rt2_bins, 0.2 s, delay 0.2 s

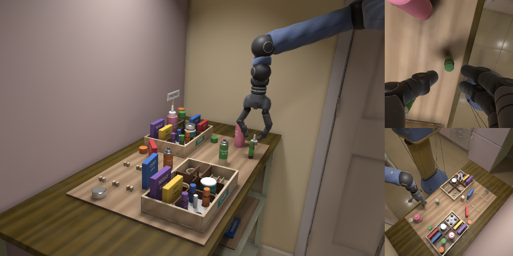R 593 -513 127, 0 0 -100, -99 -12 0, 36, tips 0 -30 177, 15 29 178, -15 28 178. Base. Camera 331 689 568, 39 -86 -34, -90 -43 5

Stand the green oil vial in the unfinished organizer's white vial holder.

0 128 128 128 128 128 128 194 128 128 128 128 128 128 128 128 128 128 128 128
